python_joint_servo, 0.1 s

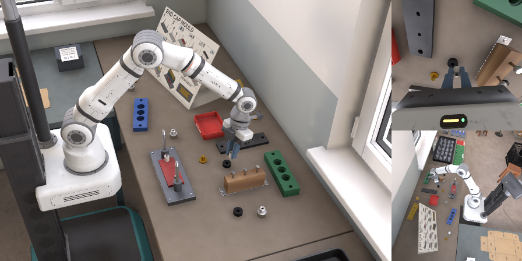R joints 16 35 94 -8 61 -32, 567 -172 808, -20 -7 -98, 35 -94 -1, 16. Torso joints 353. Base. Camera 69 -1370 2015, 22 73 -65, 96 -29 0
arm.servo_j([0.277, 0.611, 1.637, -0.137, 1.070, -0.561])
arm.gripper.move(0.016)
torso.move(0.353)
base.move(0.000, 0.000, 0.000)

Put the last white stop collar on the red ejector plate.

arm.servo_j([0.291, 0.537, 1.750, -0.176, 1.010, -0.711])
arm.gripper.move(0.001)
